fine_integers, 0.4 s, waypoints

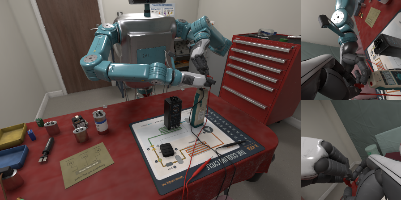R 577 52 231, -29 89 -34, 95 31 0, 9, tips 18 30 107, 18 64 108, 6 43 73. L 576 44 261, 52 19 -83, -43 90 -6, 0, tips 15 -37 124, 16 -56 125, 7 -45 63. Base. Camera 1031 -409 494, -79 35 -51, 42 91 -3
57735,5217,23087,-11812,-16284,-8298,891,1752,2982,10651,1780,6405,10783,622,4340,7304,57589,4429,26065,-5898,24918,914,0,1495,-3655,12372,1620,-5613,12501,659,-4468,6307,0,0,0

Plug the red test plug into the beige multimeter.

58275,3632,23052,-11816,-16281,-8287,932,1759,2964,10612,1775,6413,10786,601,4360,7370,57586,4425,26072,-5896,24916,915,0,1822,-6333,11131,2096,-3140,11256,656,-4465,6283,-2,-3,0
